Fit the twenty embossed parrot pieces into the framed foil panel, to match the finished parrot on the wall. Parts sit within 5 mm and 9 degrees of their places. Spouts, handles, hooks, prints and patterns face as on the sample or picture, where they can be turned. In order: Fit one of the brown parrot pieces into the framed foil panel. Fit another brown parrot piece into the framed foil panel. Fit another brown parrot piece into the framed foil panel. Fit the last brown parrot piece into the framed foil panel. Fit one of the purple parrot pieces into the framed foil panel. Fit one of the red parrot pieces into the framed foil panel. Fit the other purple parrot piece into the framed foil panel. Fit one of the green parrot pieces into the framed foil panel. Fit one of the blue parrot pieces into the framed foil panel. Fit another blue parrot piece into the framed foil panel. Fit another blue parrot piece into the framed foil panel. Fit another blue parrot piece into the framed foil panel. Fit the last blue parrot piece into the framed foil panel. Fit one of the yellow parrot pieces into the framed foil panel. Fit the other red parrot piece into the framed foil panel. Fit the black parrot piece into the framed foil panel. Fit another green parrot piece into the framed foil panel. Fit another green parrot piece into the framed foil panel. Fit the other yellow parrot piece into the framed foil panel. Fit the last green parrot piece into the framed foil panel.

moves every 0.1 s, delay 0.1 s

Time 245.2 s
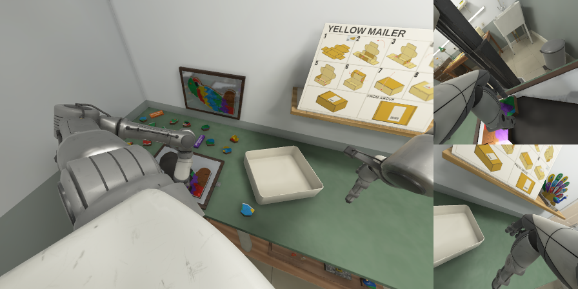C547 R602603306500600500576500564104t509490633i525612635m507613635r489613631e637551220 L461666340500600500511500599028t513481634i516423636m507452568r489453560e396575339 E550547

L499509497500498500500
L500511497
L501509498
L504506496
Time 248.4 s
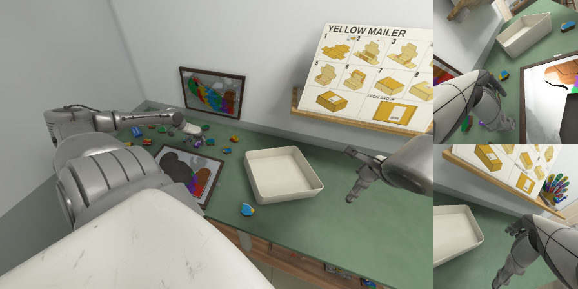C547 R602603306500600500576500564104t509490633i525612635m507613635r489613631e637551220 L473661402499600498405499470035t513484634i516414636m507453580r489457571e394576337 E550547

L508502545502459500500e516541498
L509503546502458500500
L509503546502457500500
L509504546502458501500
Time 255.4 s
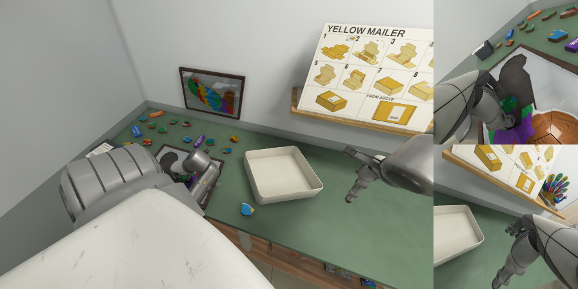C547 R602603306500600500576500564104t509490633i525612635m507613635r489613631e636551221 L458672354500600500593500462024t514479634i516425635m507452569r489454562e448646267 E550547

L500502499
Lt500501500
L499499500500500498500t500501500i500499500
L499498500498500495500t500502500i500498500
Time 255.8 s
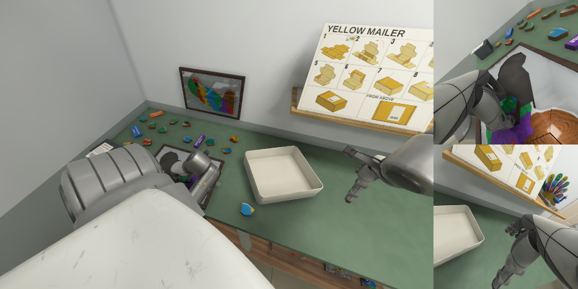C547 R602603306500600500576500564104t509490633i525612635m507613635r489613631e636551221 L458673354501600500593499462027t513481634i516424635m507452569r489454562e448646267 E550547

L497496500496500491500t499504500i500496500
L496495501494500487500t500503500i500495500m500500503r500501502
L497495500494500486500t500501500i500495500m500501506r500501505
L500496499495500489500t500499500m500501508r500501506
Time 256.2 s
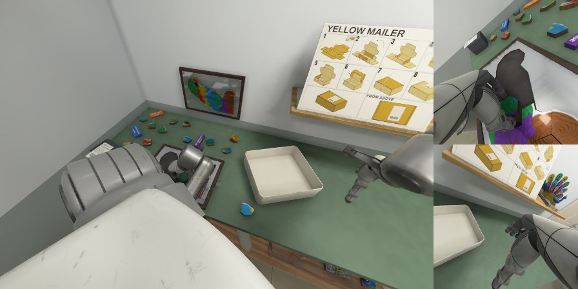C547 R602603306500600500576500564104t509490633i525612635m507613635r489613631e637551221 L458672354515599493591483463032t513484634i516419636m507452571r489455563e448646268 E550547

L504497498497500493500t500498500m499500506r500501506e502501506
L508498496m499500505r500501505
L510499495
L511499494m500500502
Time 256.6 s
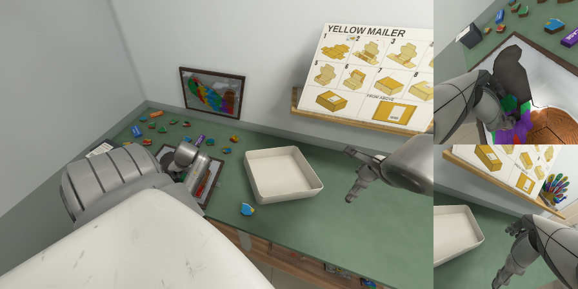C547 R602603306500600500576500564104t509490633i525612635m507613635r489613631e637551221 L461671353523597490590474464031t513482634i516417636m506453579r489456571e450647269 E550547

L508499495
L505499497
L501498498
L499496499e507501502
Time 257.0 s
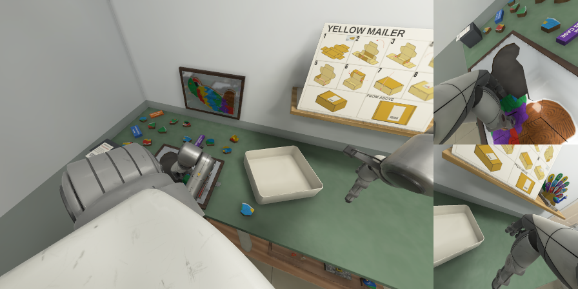C547 R602603306500600500576500564104t509490633i525612635m507613635r489613631e636551221 L464671351523597490590475464031t513482634i516417636m506453580r489456571e452647269 E550547

L498492500502500505500e507501501
L499489500505500511500
L501491499507500515500
L502494498508500516500
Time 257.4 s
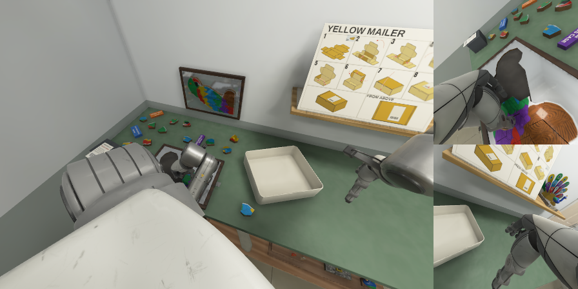C547 R602603306500600500576500564104t509490633i525612635m507613635r489613631e636551221 L463667352510599495592489463031t513482634i516417636m506453580r489456571e453647268 E550547

L502497498505500512500
L500498498502500505500
hold
L499500499
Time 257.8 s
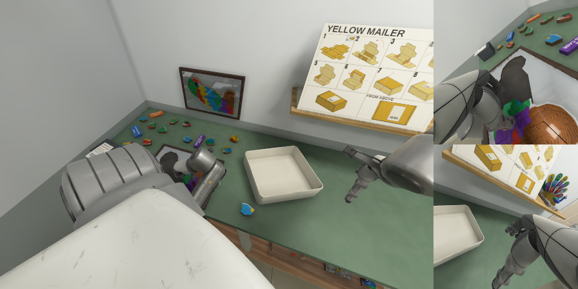C547 R602603306500600500576500564104t509490633i525612635m507613635r489613631e636551221 L463666352500600500593500462031t513482634i516417636m506453580r489456571e452647268 E550547

hold
hold
L501497504500502500500t500503500i500497500
L504495509500504500500t499505500i500495500
L507494518500508500500
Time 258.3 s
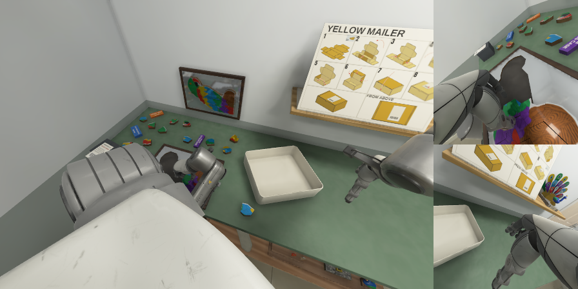C547 R602603306500600500576500564104t509490633i525612635m507613635r489613631e636551221 L463666353500600500592500461033t513483634i516415636m506453580r489456571e452647270 E550547

L511494528500512500500e495500528
L516494539500517500500e493499538
L519495547500520500500e494498543
L521496553501522499500e494496545
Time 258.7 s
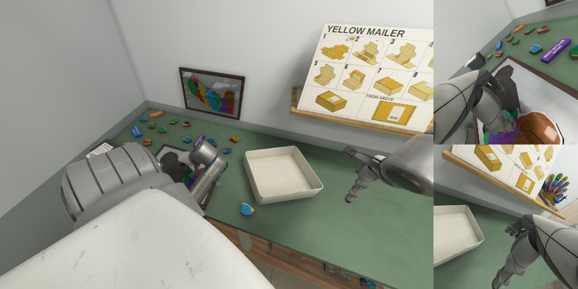C547 R602603306500600500576500564104t509490633i525612635m507613635r489613631e636551221 L468664364499600499584500446038t513486634i516412635m506453580r489456571e451647279 E550547

L523497556501524499500e494493546
L524498557501525499500e494490546
L524499557501525499500e495488545
L523501555501524499500e496486543
